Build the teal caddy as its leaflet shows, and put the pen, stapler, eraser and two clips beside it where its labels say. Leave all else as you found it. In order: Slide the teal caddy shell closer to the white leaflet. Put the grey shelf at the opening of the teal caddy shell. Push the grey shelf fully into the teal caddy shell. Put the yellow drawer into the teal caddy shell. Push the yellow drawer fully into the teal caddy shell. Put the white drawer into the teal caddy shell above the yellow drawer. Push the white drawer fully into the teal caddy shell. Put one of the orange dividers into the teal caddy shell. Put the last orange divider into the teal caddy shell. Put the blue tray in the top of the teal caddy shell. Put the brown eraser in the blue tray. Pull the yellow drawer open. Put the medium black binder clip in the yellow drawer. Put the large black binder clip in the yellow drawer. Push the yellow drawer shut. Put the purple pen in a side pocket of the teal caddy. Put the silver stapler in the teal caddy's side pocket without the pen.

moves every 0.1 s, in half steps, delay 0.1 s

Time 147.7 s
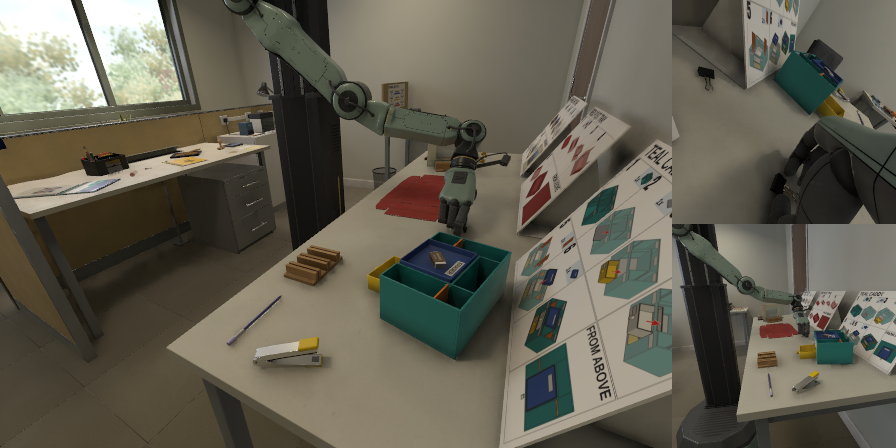C525 R576595431498600497449496414011t522535628i523578630m508552589r487548580e511512487

Ri500495500
hold
Rt500502500i500495500
Rt500503501
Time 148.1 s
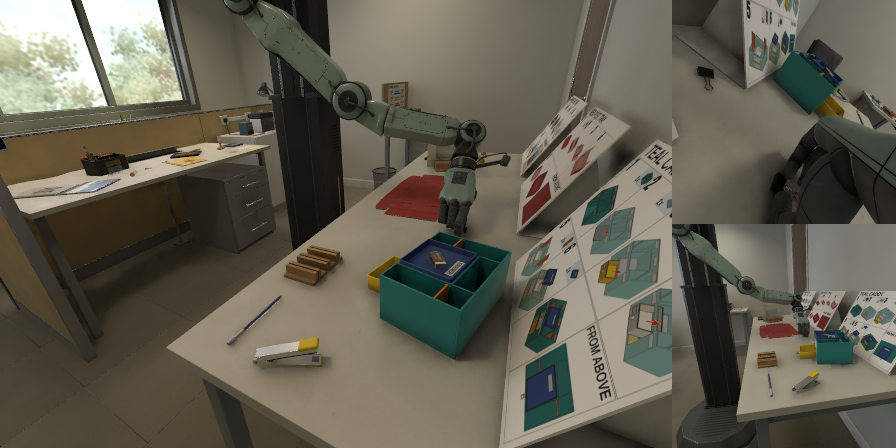C525 R576595431498600497449496414006t522537628i524572630m508552589r487548580e511512487

Rt500499500i500499500
R501502502t500501499i500498499m500500499r500500499
Rm500500496r500500497
Rt501503499i501497499r500500496
Rt501503499m500500496r500500496
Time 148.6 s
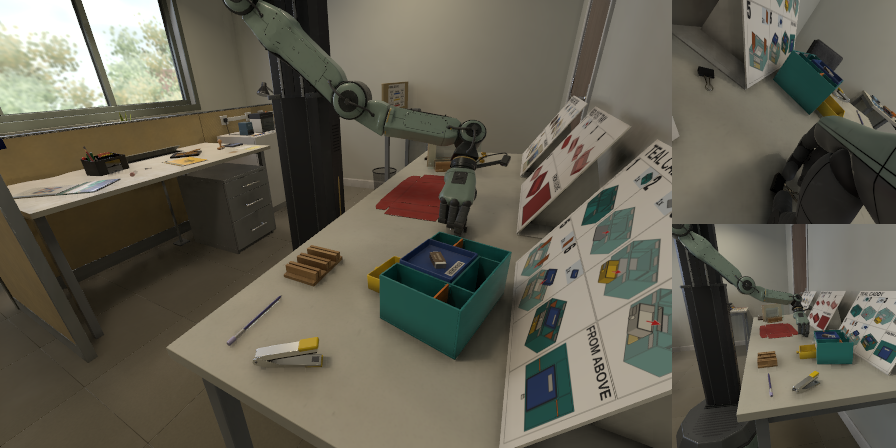C525 R576595431498600497449496414006t522537628i524572630m508552587r487548577e511512487

Ri501496499m500500496r500500497
Rr500501497
Rm500500498
hold
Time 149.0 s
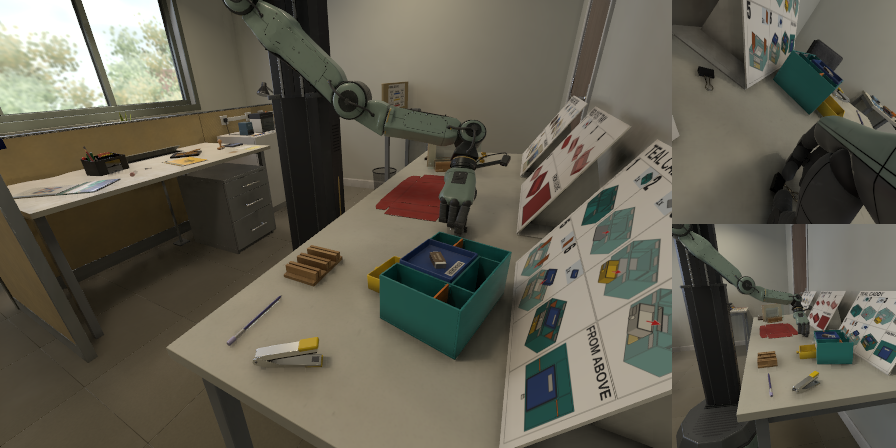C525 R576595432498600497449496414005t522538628i525572630m508553582r487549573e511512487

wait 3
R498502500
hold
hold
R500494500
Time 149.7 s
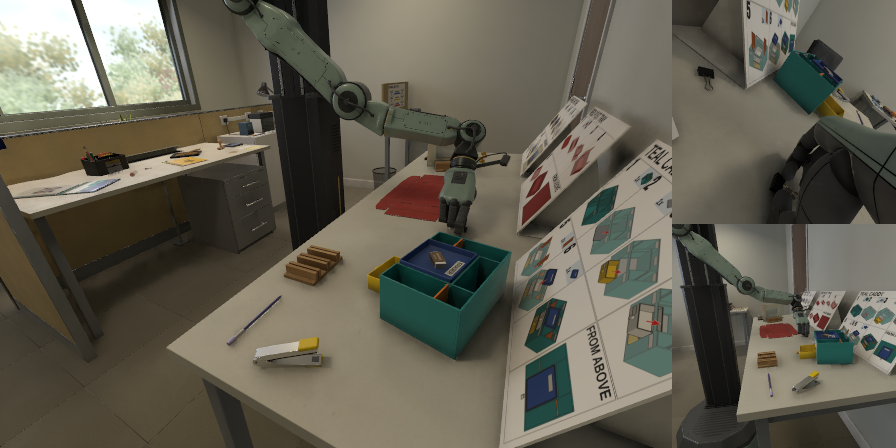C525 R576595432498600497449496414005t522538628i525572630m508553582r487549573e511512487

R500484500
R500474498m500500499
R500466500i500498499r500501498
R500464500t500502500r500501499
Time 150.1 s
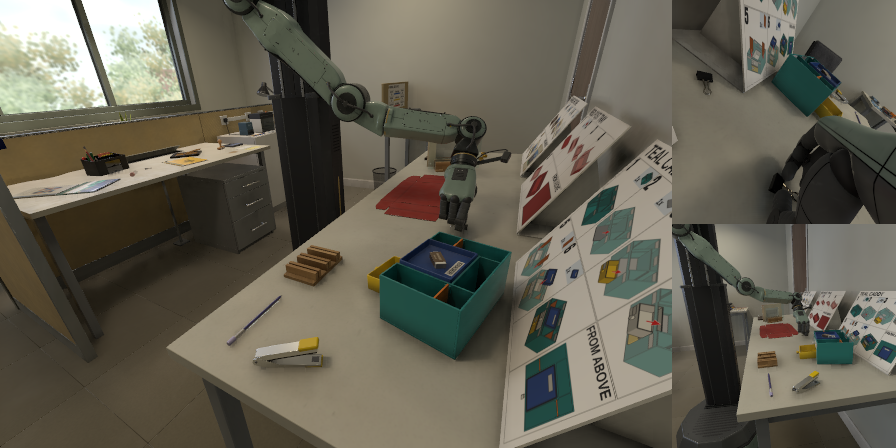C525 R576591431498600497449496414005t522537628i525571630m508553581r487550572e509514488

R500466500
R500478500t500503499m500501499
Rt500504499i500497499r500500499
Ri500496499m500500499
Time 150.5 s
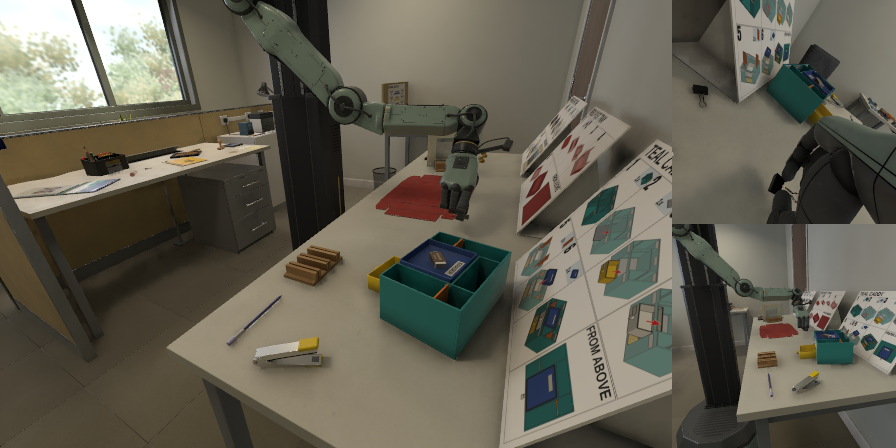C525 R576585431498600497449496414005t522538629i524571630m508553580r487550571e508515488

Rm500500499
R497498497498500500500t501504498m500500499r500500499
R479494486497502495500t501505498
R455492474496504491500
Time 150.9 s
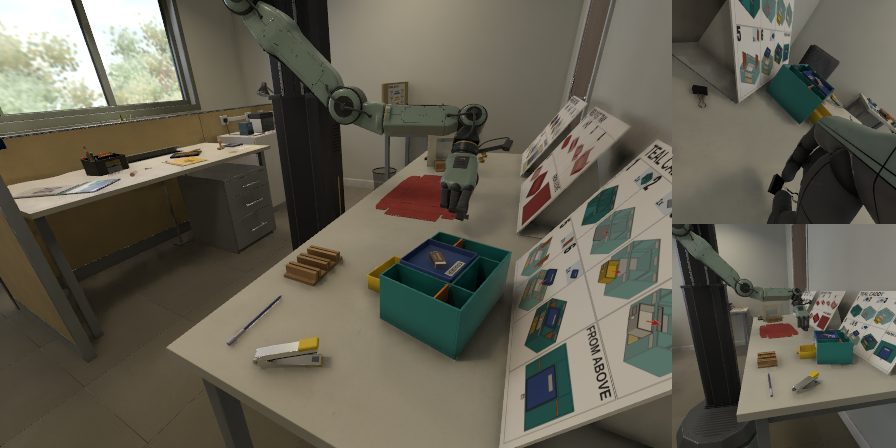C525 R575585431498600496449496414005t522537629i524570631m508553579r487550570e506517488

R435488463497506489500m500500499
R423484454495508486500t501506497i501496498r500501499
R417482444492508482500m500500498
R413482435490508481500
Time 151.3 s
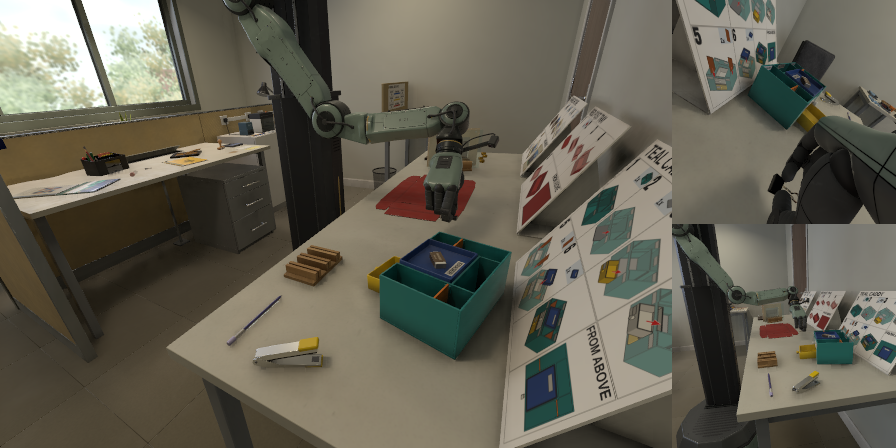C525 R561582422508599493444498417005t522538629i524570630m508553578r487551569e488529488

R411482428488510481500t500504498m500500501
R414484423486512480500i500497499m500500502r500499501
R421486419486512482500m500500503r500499502
R427486414484512482500
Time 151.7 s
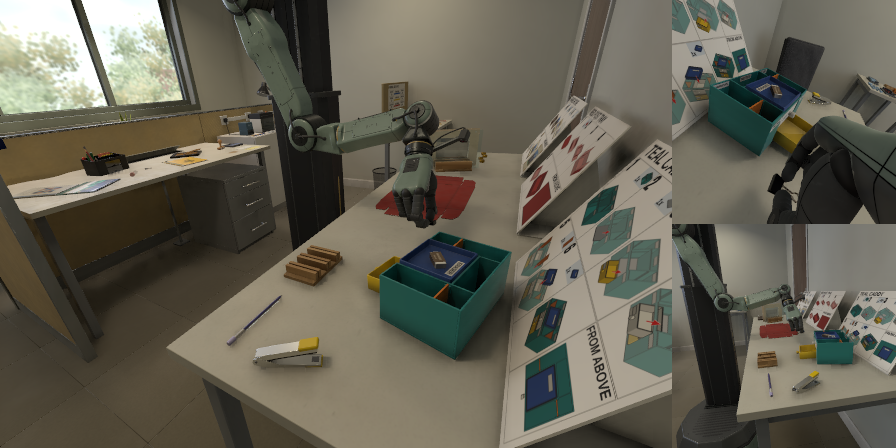C525 R541577403524595482437501422004t522538629i524570631m508553579r487550570e473535488

R437488414484512482500
R448490419484510484500
R462492429484510488500
R472494439486510490500
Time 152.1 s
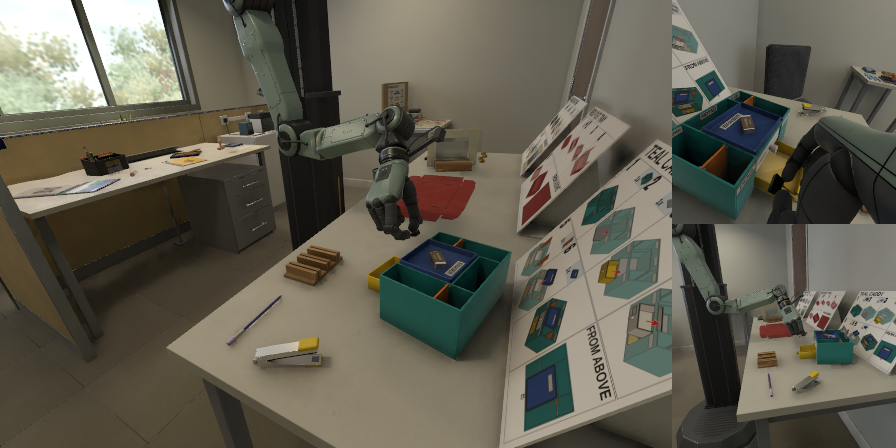C525 R530575385533589470432501427004t522538629i524570631m508553580r487550571e467536486

R481496452488506491500
R488496466491504494500
R494498482
R498498493498502500500
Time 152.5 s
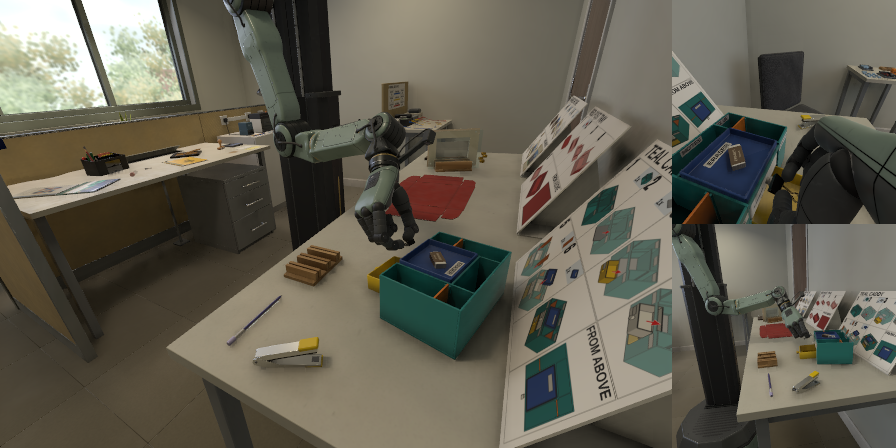C525 R527574377536586464429500429004t522538629i524570631m508553580r487550571e466536484

R500500500
hold
hold
hold
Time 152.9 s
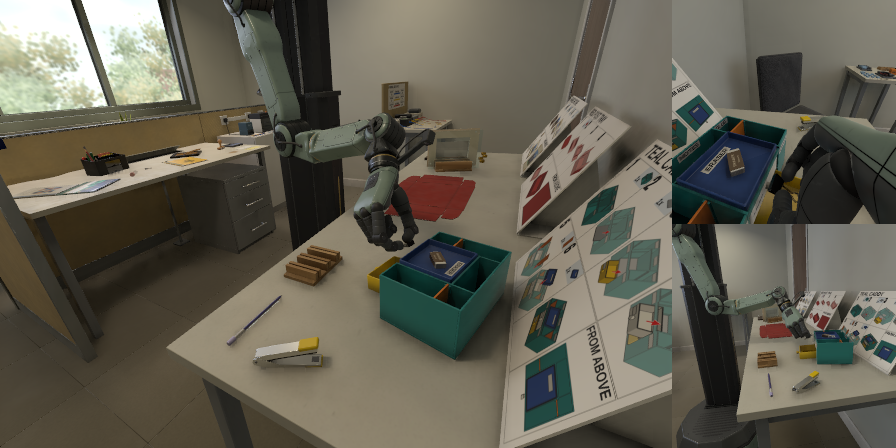C525 R526574377536586463429500430004t522538629i524570631m508553580r487550571e466536484

R500524502
R500546502500500498500
R500548502
R500538502
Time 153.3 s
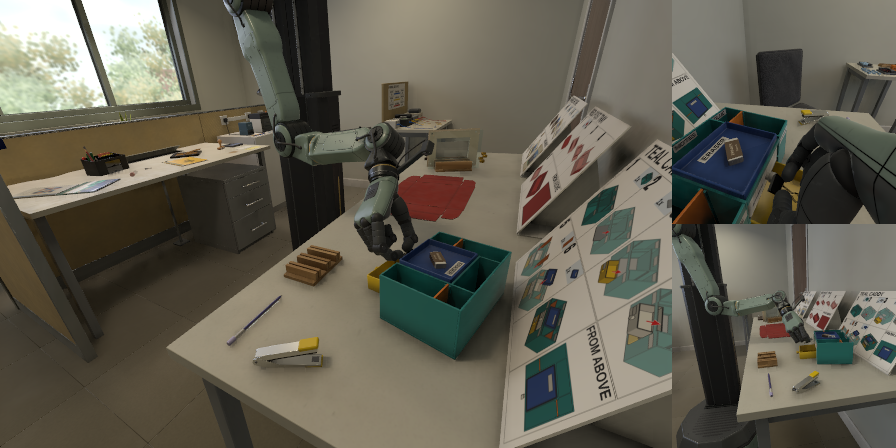C525 R527581377537586463429500430004t522538629i524570631m508553580r487550571e466536485

R500530502
R500524500
R500514500
hold
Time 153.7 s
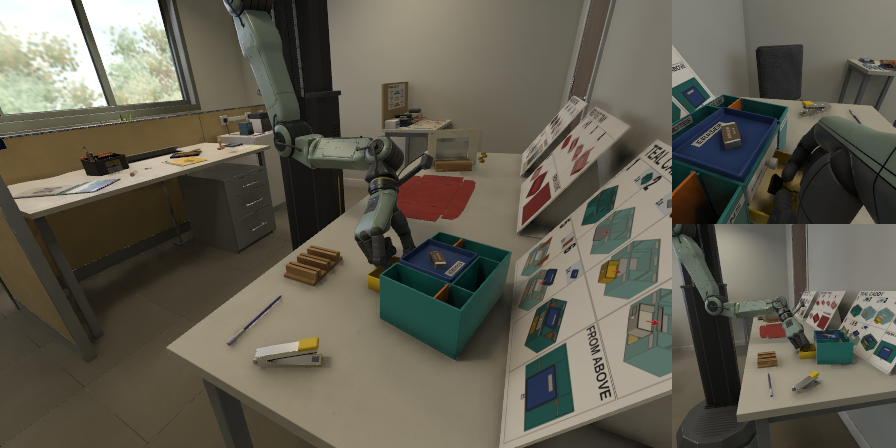C525 R527587377537585463429500430004t522538629i524570631m508553580r487550571e466536485

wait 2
Rt500502499i500498499
Rt499500500i500499500
Rt500499500i500501500
hold
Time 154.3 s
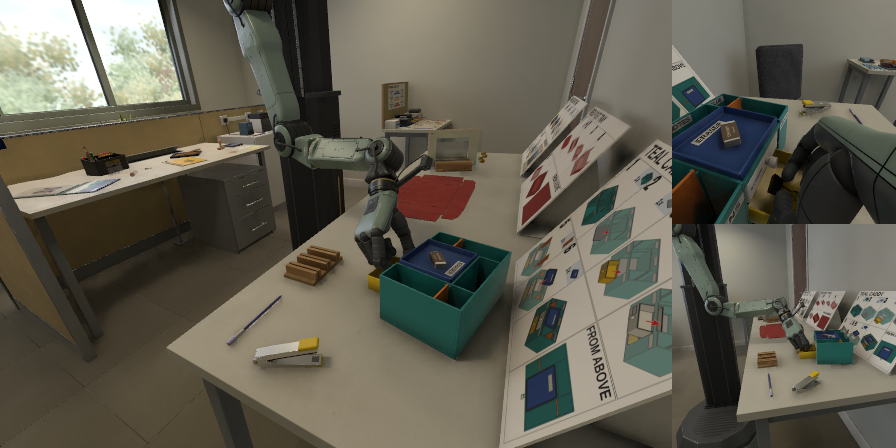C525 R527587377537586463429500430005t521538629i524570631m508553580r487550571e465536485

Rt501498500i500502500
Rt500498500i499502500
Rt500494501i499505500
Rt500494501i499506500m500499505r500499504
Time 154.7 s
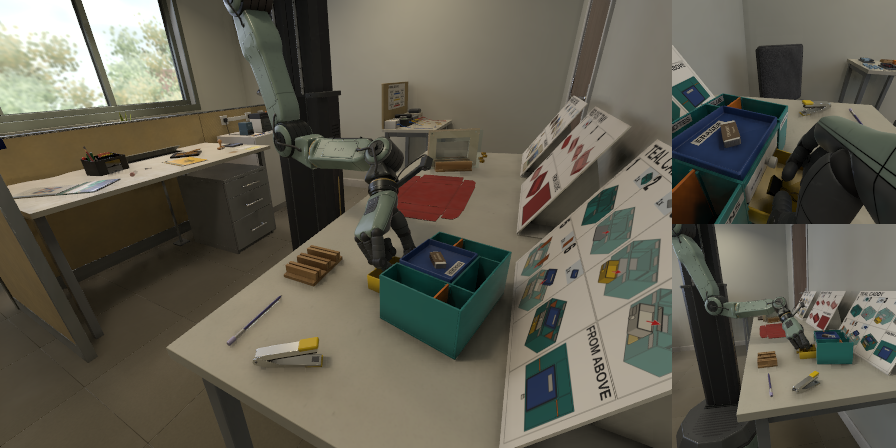C525 R527587377537586463429500430010t522534629i524574631m508553580r487550571e465536485

Rt500496500m500499506r500499506
Rm500500507r500499506
Rr500499504
Rm500500503r500499503
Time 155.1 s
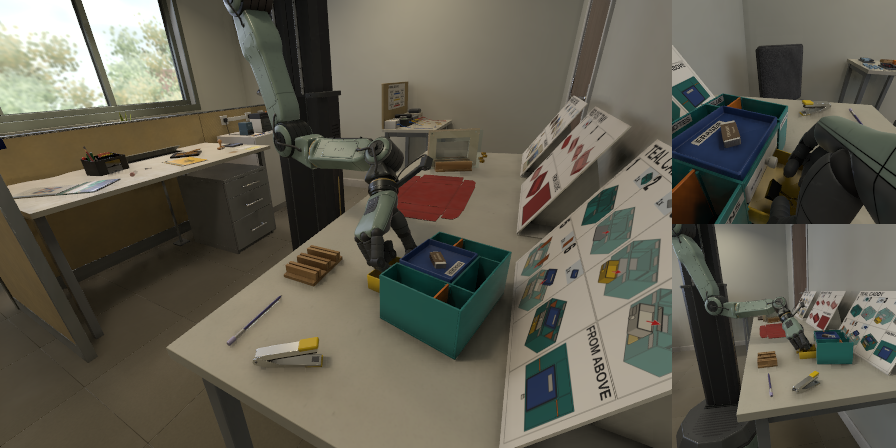C525 R527587377537586463429500430015t522531629i523578631m508552587r487549577e465536485

Rt501501500
hold
hold
Rt500501499
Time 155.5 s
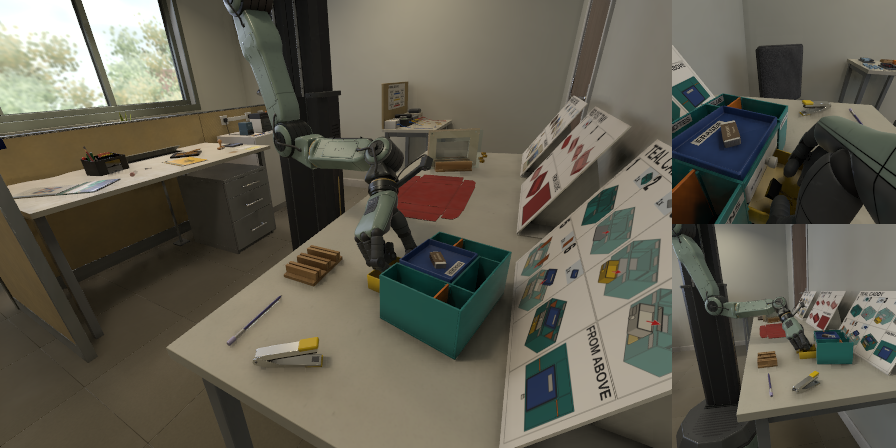C525 R527587377537586463429500430014t523532629i523578631m508552589r487548579e465536485

hold
hold
hold
R495496495t500497500i500503499
